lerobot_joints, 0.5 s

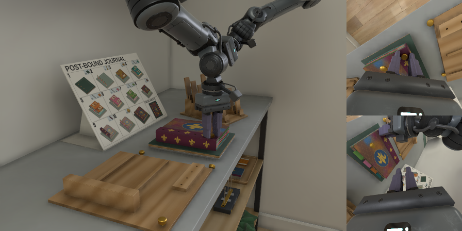R joints 5 75 -44 130 -21 0 133, 337 -146 1061, 30 79 -54, 16 52 84, 13. L joints 62 11 -107 101 -72 -31 140, 282 12 892, 0 0 -100, 63 78 0, 24. Torso joints 662. Base. Camera 23 872 1220, 39 -87 -29, -91 -41 -1
{"right_j1.pos": 5.3, "right_j2.pos": 74.8, "right_j3.pos": -44.3, "right_j4.pos": 130.4, "right_j5.pos": -21.5, "right_j6.pos": 0.4, "right_j7.pos": 132.7, "right_grip.pos": 14, "left_j1.pos": 61.8, "left_j2.pos": 11.5, "left_j3.pos": -107.4, "left_j4.pos": 100.6, "left_j5.pos": -71.9, "left_j6.pos": -31.4, "left_j7.pos": 139.5, "left_grip.pos": 26, "t1.pos": 662.3, "forward.pos": 0.0, "left.pos": 0.0, "turn_left.pos": 0.0}

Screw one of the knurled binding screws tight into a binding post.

{"right_j1.pos": 5.3, "right_j2.pos": 74.9, "right_j3.pos": -44.2, "right_j4.pos": 130.6, "right_j5.pos": -21.5, "right_j6.pos": 0.4, "right_j7.pos": 132.8, "right_grip.pos": 14, "left_j1.pos": 61.7, "left_j2.pos": 11.5, "left_j3.pos": -107.0, "left_j4.pos": 100.8, "left_j5.pos": -72.2, "left_j6.pos": -31.4, "left_j7.pos": 141.8, "left_grip.pos": 0, "t1.pos": 661.3, "forward.pos": -0.1, "left.pos": -0.1, "turn_left.pos": 0.0}
